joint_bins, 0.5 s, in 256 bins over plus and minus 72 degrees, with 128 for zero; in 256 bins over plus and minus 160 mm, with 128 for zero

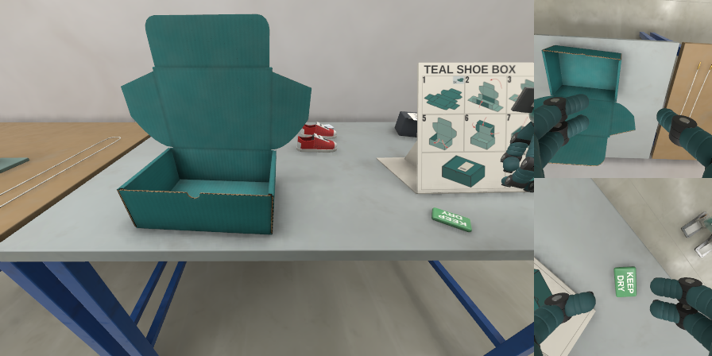R joints 69 78 -68 93 90 -78 -112, 468 -392 890, 0 -1 -100, -79 61 -1, 48, tips 0 -33 130, 12 32 131, -12 32 130. L joints 102 77 -55 107 105 -105 -33, 429 252 1187, 20 1 -98, 0 100 1, 66, tips 0 42 142, 12 -41 143, -12 -41 143. Torso joints 481. Base. Head 0 32. Camera 198 0 1059, 85 0 -52, 0 -100 0

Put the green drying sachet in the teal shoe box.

125 117 126 120 122 133 130 97 128 128 128 128 128 128 128 128 128 128 128 128 128 128 128 128 134 128 128 128 128 128 128 128 128 128 128 128 128 128 128 128
